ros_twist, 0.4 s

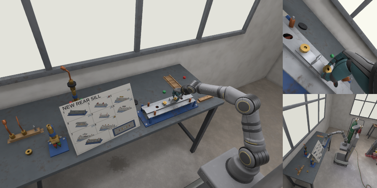R 619 47 98, 0 0 -100, 100 -2 0, 15, tips 14 21 105, 13 59 105, 6 38 59. Base. Camera -41 746 960, 63 -39 -67, -48 -88 7

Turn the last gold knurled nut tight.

twist: {linear: {x: 0.000, y: 0.000, z: 0.000}, angular: {x: 0.00, y: 0.00, z: 0.00}}
gripper: {position: 0.008}
thumb: {thumb_x: -0.035, thumb_y: 0.018, thumb_z: 0.000}
index: {index_x: 0.035, index_y: -0.018, index_z: 0.000}
middle: {middle_x: 0.000, middle_y: 0.000, middle_z: 0.000}
cmd_vel: {linear: {x: 0.000, y: 0.000}, angular: {z: 0.000}}
